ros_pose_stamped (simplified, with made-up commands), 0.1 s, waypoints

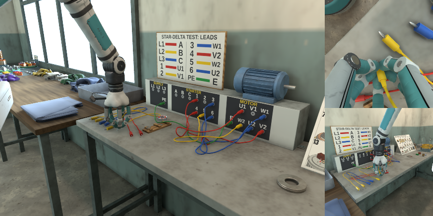R 516 264 28, 0 0 -100, 97 24 0, 11, tips 0 -12 142, 11 -3 146, 10 11 144, -10 10 144, -10 -3 146. Camera 290 -667 403, 40 86 -31, 91 -42 -1
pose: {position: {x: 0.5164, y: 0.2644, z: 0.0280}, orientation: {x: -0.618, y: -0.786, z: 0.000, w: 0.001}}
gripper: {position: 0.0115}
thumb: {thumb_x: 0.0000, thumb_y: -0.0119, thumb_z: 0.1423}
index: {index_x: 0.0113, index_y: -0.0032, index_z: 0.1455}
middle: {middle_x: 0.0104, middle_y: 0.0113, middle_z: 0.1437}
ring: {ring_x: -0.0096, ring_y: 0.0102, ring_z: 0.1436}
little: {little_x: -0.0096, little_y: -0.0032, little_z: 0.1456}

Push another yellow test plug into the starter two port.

pose: {position: {x: 0.5189, y: 0.2652, z: 0.0286}, orientation: {x: -0.619, y: -0.786, z: -0.001, w: 0.001}}
gripper: {position: 0.0000}
thumb: {thumb_x: 0.0000, thumb_y: -0.0074, thumb_z: 0.1395}
index: {index_x: -0.0060, index_y: 0.0019, index_z: 0.1343}
middle: {middle_x: 0.0012, middle_y: 0.0016, middle_z: 0.1361}
ring: {ring_x: -0.0003, ring_y: 0.0005, ring_z: 0.1359}
little: {little_x: 0.0077, little_y: 0.0025, little_z: 0.1343}
